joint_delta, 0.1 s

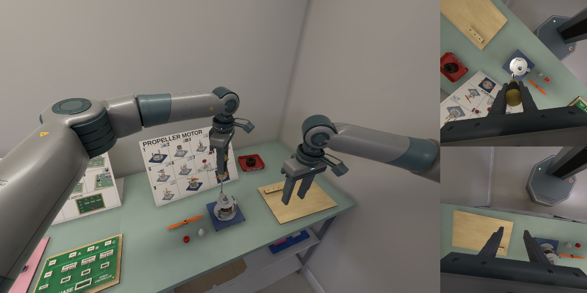R joints 79 66 -75 128 89 -97 52, 467 -343 188, 0 0 -100, -17 99 0, 56. L joints 99 -2 -95 73 -80 88 -46, 617 -127 230, 0 1 -100, -86 51 0, 29. Torso joints 774. Base. Camera 142 -21 667, 80 -17 -57, -20 -98 0

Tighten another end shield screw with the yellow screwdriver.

L486504519502484511116490 B500500500
